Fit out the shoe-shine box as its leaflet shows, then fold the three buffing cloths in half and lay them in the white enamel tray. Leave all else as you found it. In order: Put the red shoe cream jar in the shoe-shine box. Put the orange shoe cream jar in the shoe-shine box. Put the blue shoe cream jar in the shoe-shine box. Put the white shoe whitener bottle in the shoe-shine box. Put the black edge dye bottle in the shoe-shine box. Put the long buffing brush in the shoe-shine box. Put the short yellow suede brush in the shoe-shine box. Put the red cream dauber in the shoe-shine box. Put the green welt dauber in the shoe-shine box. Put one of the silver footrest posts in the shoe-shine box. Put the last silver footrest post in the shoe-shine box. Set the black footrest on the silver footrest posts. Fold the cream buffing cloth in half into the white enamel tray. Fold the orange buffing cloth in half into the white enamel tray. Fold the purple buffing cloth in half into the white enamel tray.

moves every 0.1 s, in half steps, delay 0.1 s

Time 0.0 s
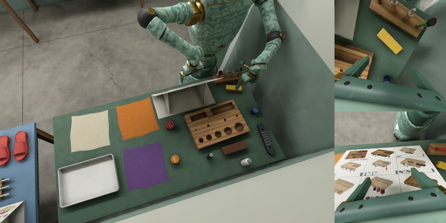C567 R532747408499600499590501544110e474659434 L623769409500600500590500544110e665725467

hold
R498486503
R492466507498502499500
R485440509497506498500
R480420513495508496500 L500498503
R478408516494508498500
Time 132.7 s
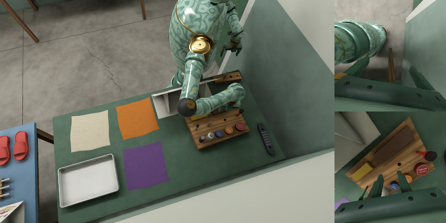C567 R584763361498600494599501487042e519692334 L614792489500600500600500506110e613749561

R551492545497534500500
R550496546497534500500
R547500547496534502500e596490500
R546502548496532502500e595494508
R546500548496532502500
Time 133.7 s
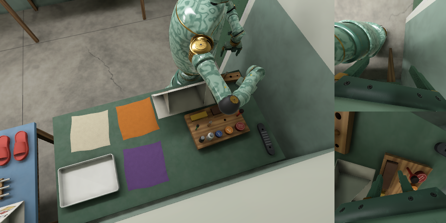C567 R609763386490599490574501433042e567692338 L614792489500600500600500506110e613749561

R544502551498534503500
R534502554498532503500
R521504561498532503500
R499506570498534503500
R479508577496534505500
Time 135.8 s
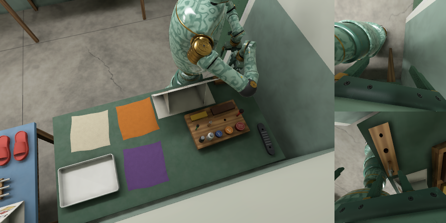C567 R604771440476597497513500401042e601713371 L614792489500600500600500506110e613749561

R488536499500498500492
R488540499
R488540499
R491532498
R494520498
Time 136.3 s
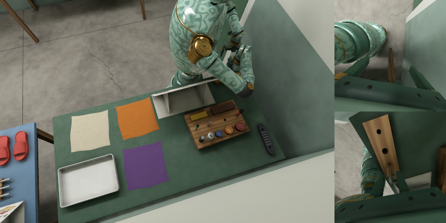C567 R601780439476597496514500401032e599719371 L614792489500600500600500506110e613749561

R496510499
hold
hold
R500498500500500500468
hold
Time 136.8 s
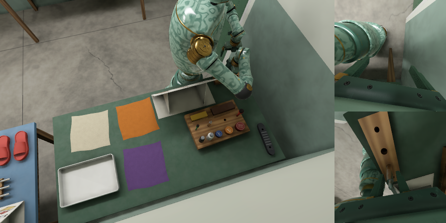C567 R600783439476597497514500401032e598720371 L614792489500600500600500506110e613749561

hold
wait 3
R499490502
R499480502
R500474500
R500476500
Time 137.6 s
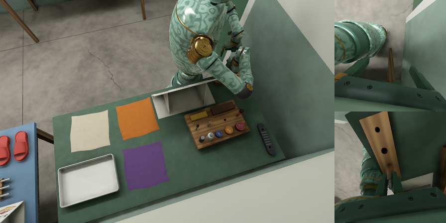C567 R600781439476597497514500401015e599719371 L614792489500600500600500506110e613749561

R500476500
R500474500
R498464499
R500456493500498500500
R512458469500488500500
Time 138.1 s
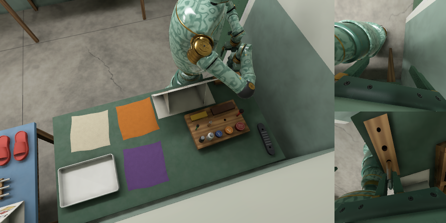C567 R600774439476597497514500401015e600715370 L614792489500600500600500506110e613749561

R525468441499478502500
R534480420500470503500
R538488411500466500500
R538492408500466500500
R538492408500466500500
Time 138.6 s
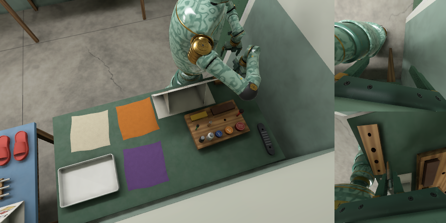C567 R607767424477597492534501406015e596704360 L614792489500600500600500506110e613749561

R538492408500466500500
R534492410498464499500
R517494422498464499500
R496494436498464499500
R479496449500464500500
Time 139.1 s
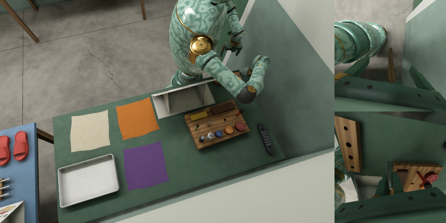C567 R616765401480597485562501421015e588693351 L614792489500600500600500506110e613749561

R470498454500464500500
R465498458500466500500
R465498458500466500500
R465498458500466500500
R465498458500466500500
